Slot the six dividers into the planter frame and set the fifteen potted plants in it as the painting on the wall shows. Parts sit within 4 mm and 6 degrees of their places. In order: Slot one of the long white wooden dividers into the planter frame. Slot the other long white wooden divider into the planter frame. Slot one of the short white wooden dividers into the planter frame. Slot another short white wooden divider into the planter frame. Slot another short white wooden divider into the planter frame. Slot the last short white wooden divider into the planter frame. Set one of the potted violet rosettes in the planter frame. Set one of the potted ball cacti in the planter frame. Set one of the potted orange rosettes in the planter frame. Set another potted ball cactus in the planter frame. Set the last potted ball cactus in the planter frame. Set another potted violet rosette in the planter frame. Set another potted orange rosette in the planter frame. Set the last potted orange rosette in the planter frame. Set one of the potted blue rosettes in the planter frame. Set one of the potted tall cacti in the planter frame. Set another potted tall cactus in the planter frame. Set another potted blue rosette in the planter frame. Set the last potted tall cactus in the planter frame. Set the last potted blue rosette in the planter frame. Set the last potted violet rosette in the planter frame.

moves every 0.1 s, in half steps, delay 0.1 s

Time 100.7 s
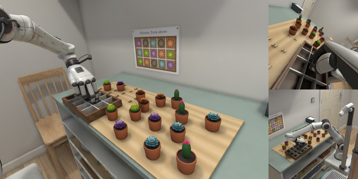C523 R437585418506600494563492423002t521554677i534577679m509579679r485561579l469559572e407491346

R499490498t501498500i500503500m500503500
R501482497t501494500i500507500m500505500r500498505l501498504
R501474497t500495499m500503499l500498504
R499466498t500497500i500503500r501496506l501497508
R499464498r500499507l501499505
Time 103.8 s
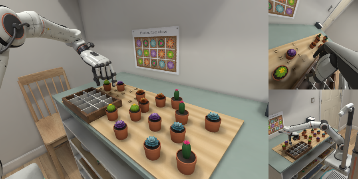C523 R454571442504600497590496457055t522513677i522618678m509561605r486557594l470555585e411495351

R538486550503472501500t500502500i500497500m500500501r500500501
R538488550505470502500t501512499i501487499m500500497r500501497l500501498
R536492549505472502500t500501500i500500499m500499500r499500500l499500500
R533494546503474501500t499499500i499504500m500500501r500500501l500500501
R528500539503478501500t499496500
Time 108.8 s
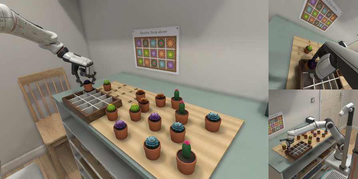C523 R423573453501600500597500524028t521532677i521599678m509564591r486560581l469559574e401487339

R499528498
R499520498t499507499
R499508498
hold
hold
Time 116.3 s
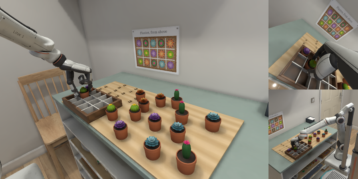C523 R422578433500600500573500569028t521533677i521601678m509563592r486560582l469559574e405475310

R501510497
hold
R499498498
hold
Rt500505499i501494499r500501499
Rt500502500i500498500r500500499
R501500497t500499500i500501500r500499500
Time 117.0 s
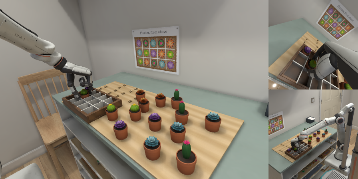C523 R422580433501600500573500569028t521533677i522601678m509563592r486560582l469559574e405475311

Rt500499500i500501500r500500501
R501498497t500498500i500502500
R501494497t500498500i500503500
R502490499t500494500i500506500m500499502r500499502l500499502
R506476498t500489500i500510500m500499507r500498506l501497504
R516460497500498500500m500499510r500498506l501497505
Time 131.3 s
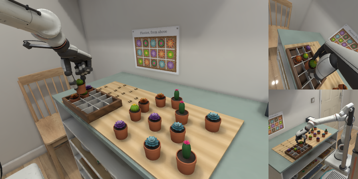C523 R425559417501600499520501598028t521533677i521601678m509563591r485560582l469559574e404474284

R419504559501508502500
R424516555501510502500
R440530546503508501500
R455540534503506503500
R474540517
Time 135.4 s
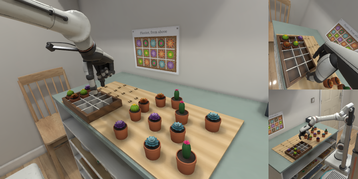C523 R456562402500600501513499599047t521519677i521613678m509562605r486556594l470556584e401474285

R595502444497494499500
R595506444497494499500
R593512443497492499500
R581518451497492499500
R567524460497494499500
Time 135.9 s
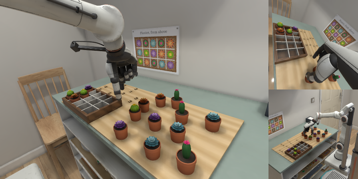C523 R481564387499600501506499600047t521519677i521613678m509562605r486557594l470556584e406473293

R545528472
R526528483
R510518492
hold
hold
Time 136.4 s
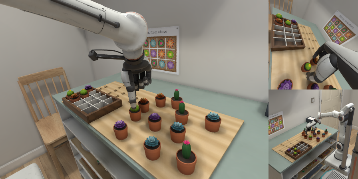C523 R492570381499600500503500600047t521519677i521613678m509562605r486556594l470556584e413474297

hold
hold
hold
R498500501
hold
hold
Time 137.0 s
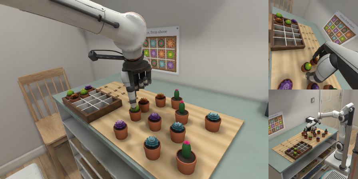C523 R492570381500600500503500600047t521519677i521613678m509562605r486556594l470556584e413474297

R499498498
hold
R499502498t500503500i500497500
R499514496t500505500i500495500
R499528496500498500500t500505500i500495500
R499540498t500505500i500495500
R499544498t500504500i500495500
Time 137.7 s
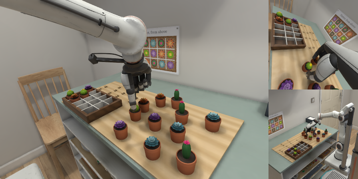C523 R492573381500600500503500600041t521524677i521609678m509562605r486556594l470556584e413474297

R499536498t500504500i500495500
R499526498t500505500i500495500
R499514498t500505500i500495500
Rt500505500i500495500
Rt500505500i500501500
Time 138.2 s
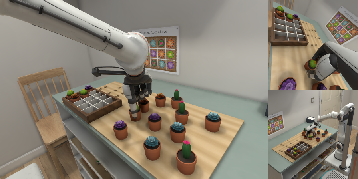C523 R492582381500600500502500600030t521531677i522602678m509562605r486556594l470556584e416474299

Rt500503499i500497499m500500499
Rt501505499i501493499m500499495r500501496l500500497
Rr500500496l501500496
Rt501506499m500500495r500500496
Ri500494499m500500495r500500496l501501496
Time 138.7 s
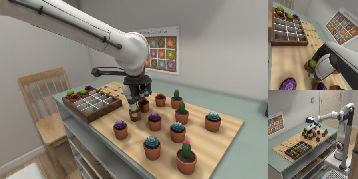C523 R492582381500600500503500600028t521532677i522600678m509561601r486557590l470556581e416474299

Rr500500496
R500494500m500500496r499501496l500501497
R496474501m500500496r499501496l500501497
R487452506
R460440520m500501497r500502498l500501498
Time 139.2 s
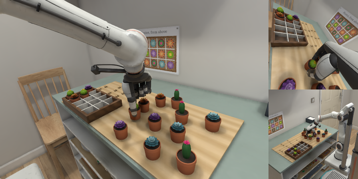C523 R491579381500600500503500600028t521532677i521600678m509562594r486557584l470558576e415474299

R433444533
R412456545
R405468549500500500500t500506499m500501500r499502499
R402478552
R403486550
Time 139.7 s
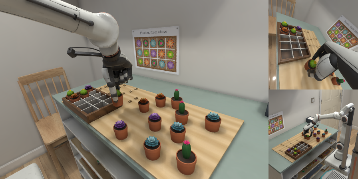C523 R471567392501600499503501600028t521532677i521600678m509563591r486560582l469558574e404473291

R414496544
R428504537
R450514526
R469522515
R487518505
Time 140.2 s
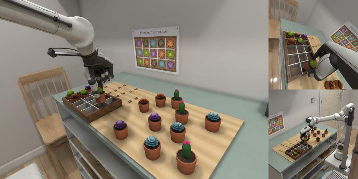C523 R452568402501600499503501600028t521532677i521600678m509563592r485560582l469558574e402474287

R498504501
hold
hold
hold
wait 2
R501500497
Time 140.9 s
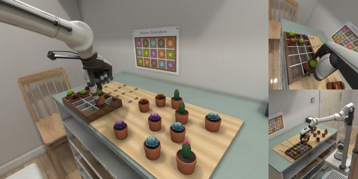C523 R451570403500600500503500600028t521532677i521600678m509563592r485560582l469558574e402474287

hold
hold
hold
R500510500
R501524502
R500536500
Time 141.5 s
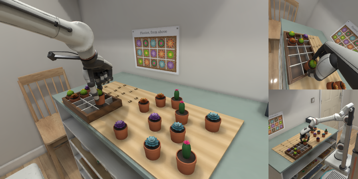C523 R451571403500600500503500600028t521532677i521600678m509563592r485560582l469558574e402474287

R501538497
R501532497
R501522497
R499510498
hold
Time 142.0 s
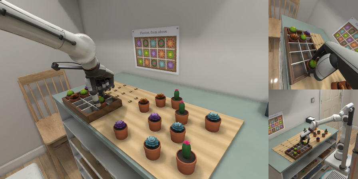C523 R451580403500600500503500600028t521532677i521600678m509563592r485560582l469558574e404473290

hold
R500504500t500503500i500497500
Rt501500500i500499500
Rt500499500i500501500
R501502497t500499500i500502500
R501500497t500498500i500503500
R501494497t500497500i500503500
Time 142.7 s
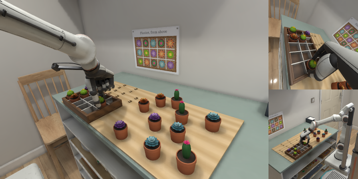C523 R451580403500600500503500600031t521531677i521601678m509563592r485560582l469558574e404473291

R502476493t500491500i500510500m500499505r500498503l501498503
R506456487500496500500t500490500i500511500m500499508r500497505l501497504
R520440466500490500500m500499510r500499504l501497505
R533438442500482500500i500503500m500499507r500500503l501498504
R545454421498476501500m499500505r500500503l501500502
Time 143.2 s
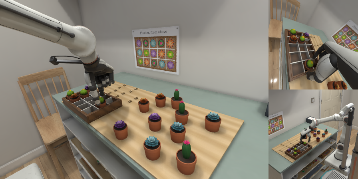C523 R453572400501600500499500600046t521520677i521613678m509562600r486558586l470555579e402474287

R553476408498472501500r500500503l501500503
R556492405498470501500r500500503
R556500403496470501500m500500501r500500503l500500502
R556506403494470502500r500500503l500501502
R554508405494470502500
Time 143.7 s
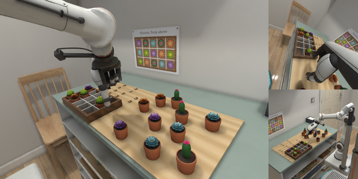C523 R467565376501600502474499597048t521519677i521614678m508562605r486558591l470555583e398474287

R549516416496474501500r500499502
R541522429496478501500
R528528452494484502500
R516528471
R506520487496496499500
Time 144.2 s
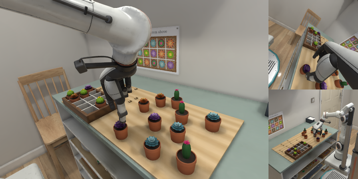C523 R478569357500600501454499589048t521519677i521614678m508562605r486557594l470555584e407473293

hold
hold
R499500498
hold
hold
R499520498t500505500i500495500
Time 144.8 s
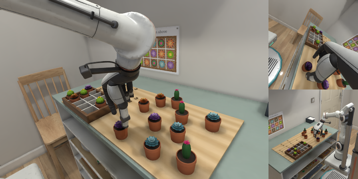C523 R479572355500600500452501588048t521519677i521614678m508562605r486557594l470556584e408473294

R499542498
R498548501501500502500t500505500i500495500
R500538500t500504500i500495500
R499520498t500504500i500495500
R499506498t500504500i500495500
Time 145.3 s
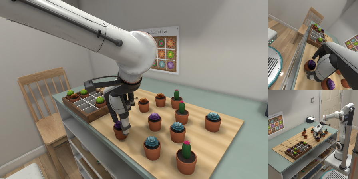C523 R479581355499600499452500588039t521525677i521608678m509562605r486557594l470556584e412474295

Rt500505500i500495500
Rt501505500i500495500
Rt500505500i499495500
Rt500505500i499494500
Rt500501500i500498500
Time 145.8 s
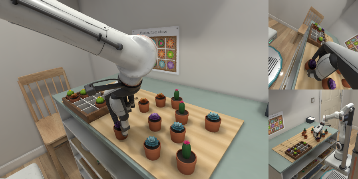C523 R479582355500600500452500588029t521532677i521601678m509562605r486557594l470556584e412474295

Rt500504499i501495499m500500498r500500498l500500499
Rt501506498i501493498m500500495r500500496l501500496
Rt501508499i501492499r500500496l501501496
Rm500500495r500500496l501501496
R498494501i500493499m500500496r500500496l501501496
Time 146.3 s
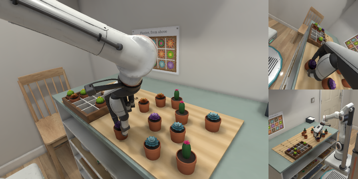C523 R479582355500600500452500588027t522532676i522600678m509562601r486557590l470556581e412474295

R497476503t500507499m500500496r500501496
R492456507m500500496r500501496l500501497
R473446526m500500496r500501496l500501497
R451448548
R435458564m500501497r499502498l500501498
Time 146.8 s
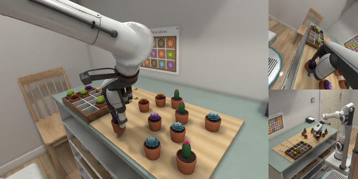C523 R476575358500600500453500588027t521532677i521600678m509562594r486558584l470558576e408473294

R429468571
R427478571
R425484572
R426488574
R428492573
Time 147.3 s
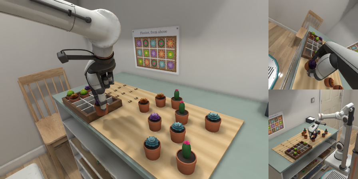C523 R458567376500600498452502588028t521532677i521600678m509563591r486559582l469559574e401474289

R437498564
R448506552
R464516536
R479522520
R490514508
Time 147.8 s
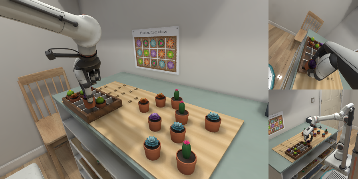C523 R442568392500600498452502588028t521532677i521600678m509563591r486559582l469559574e402474288

hold
hold
hold
R503514501
R503528501
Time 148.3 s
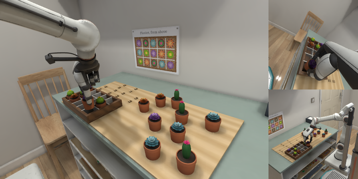C523 R441570393500600499453500588028t521532677i521600678m509563591r486559582l469559574e402474288

R500536500
R500536500
R499532498
R501524497
R501510497
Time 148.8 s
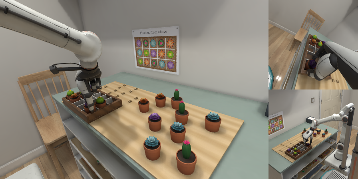C523 R441579393500600499452500588028t521532677i521600678m509563591r486559582l469559574e405473291

Rt499507499r500501499
hold
hold
R499504498t499503499i501496499
R500506500t501500500i500499500
Rt500499500i500501500
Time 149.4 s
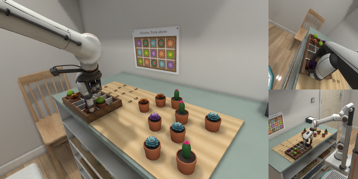C523 R441580393500600499453501588028t521532677i521600678m509563591r486560581l469559574e405473292

R501502497t500498500i500502500
Rt499498500i500502500
R501496497502500499500t500496500i500502500
R506478498t499490501i500507500m500499505r500499502l500499502
R514458497t499487500i500511499m500500509r500500505l500500505
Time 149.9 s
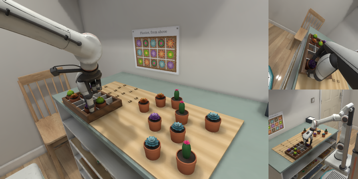C523 R441579393501600499453501588033t522529677i521604679m509563591r486560582l469559574e405473292

R536444500t500491500m500500509r500499505l500499505
R560438503t500497500m500500508l500500504
R584448503r500500503
R598462503m500500503r500500503l500500502
R603476505r500500503l500500502
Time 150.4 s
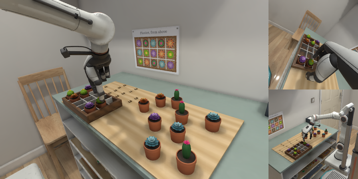C523 R456565394500600500453500588048t521519677i521614678m509562604r486559588l469558580e407473294

R605484504m500500501r500500503l501500502
R607492504l501499502
R607498504r500499502
R603506505
R598514503r500499502l501499501
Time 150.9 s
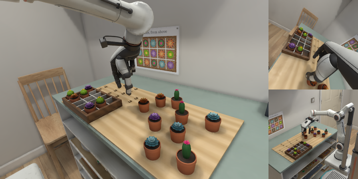C523 R485562396500600500452500588047t521519677i521614678m509562605r486558592l469557583e423476306

R585526503
R564534502r500499501l501499501
R538538500
R517532501
R504520499
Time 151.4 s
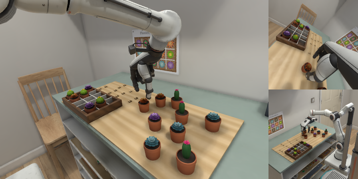C523 R502571396499600499452500588047t521519677i521614678m509562605r486557594l470556584e439482314

hold
hold
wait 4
R497498499
hold
hold
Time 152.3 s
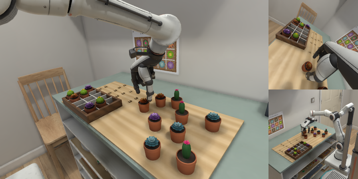C523 R502572396500600500453501588047t521519677i521614678m509562605r486557594l470556584e439483315

hold
R499518498t500506500i500495501
R499538498
R499546498i500495500
R499538498t500504500i500494500
R499520498t500504500i500494500
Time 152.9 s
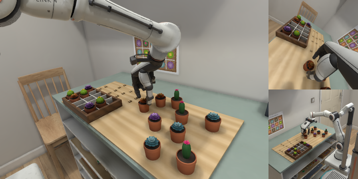C523 R502579397500600499453501588040t521525677i521609678m509562605r486557594l470556584e441484316

Rt500505500i500494500
Rt500505500i500494500
Rt500505500i500494500
Rt500505500i500494500
Rt500501499i500498499
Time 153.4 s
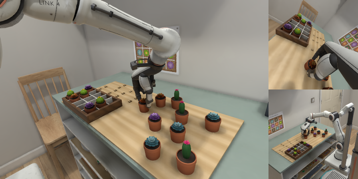C523 R502582397500600500453500588029t521531677i521601678m509562605r486557594l470556584e441484316

Rt501505499i501494499m500500499r500500498l500500499
Rt501507498i501493498m500499495r500500496l501500496
Rr500500496
R497498499m500500495r500500496l501501496
Rm500500495r500500496l501501496
R497494499r500500496
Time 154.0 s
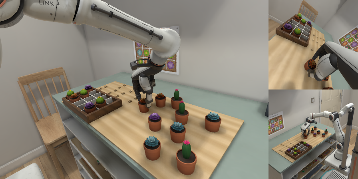C523 R502582397500600500453500588027t521532676i522599678m509561599r486557589l470556579e441484316

R496474499500502500500m500500496r500501496l500501497
R488452502
R462442513500506500500m500501497r499501497l500501498
R434444524500512500500
R412454532500516500500m500502498r499502498l500501499
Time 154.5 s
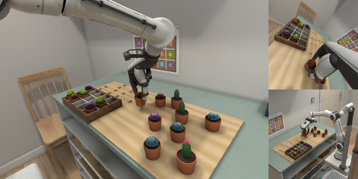C523 R497573399500600500456500590027t521532676i522599678m509562593r486558583l470558575e437481314

R404466535500518500500
R401478538500518500500
R401484538502516499500
R410494533503516501500
R424504526503514501500
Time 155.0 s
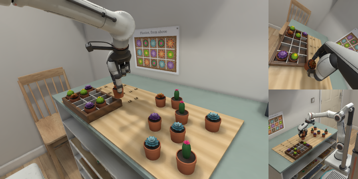C523 R471566409501600499471501596028t521532676i522599678m509564592r485559582l469559574e419475306

R449516517503508501500
R472520510502504499500
R488514502
hold
R501498497
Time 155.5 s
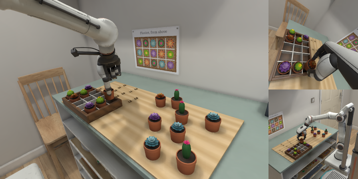C523 R461570412501600499477501597028t521532676i522599678m509564592r485559582l469559574e414474303

R501498497501500502500
hold
hold
R500512500
R501526502
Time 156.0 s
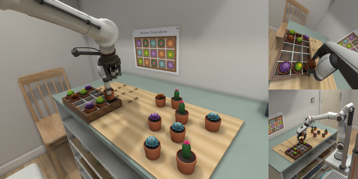C523 R461570412500600500477500597028t521532676i522599678m509564592r485559582l469559574e414474303

R501536502
R500536500
R499532498
R499522498
R501510497
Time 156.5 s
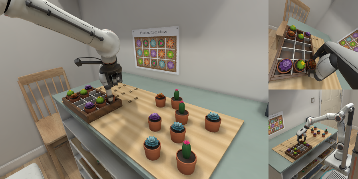C523 R461579413500600499477501597028t521532676i522599678m509564592r485559582l469559574e416475306

hold
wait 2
R499502498t500503500i500497500
Rt500499500i500499500
Ri500501500
Rt500498500i500501500
